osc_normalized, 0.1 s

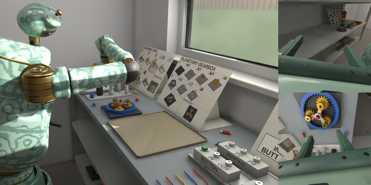R 507 90 922, 22 19 -96, -98 5 -22, 60. L 232 310 607, 69 -72 -7, -71 -66 -25, 110. Base. Camera 24 -1100 1276, 45 84 -30, 88 -47 1

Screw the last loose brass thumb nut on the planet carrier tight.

done
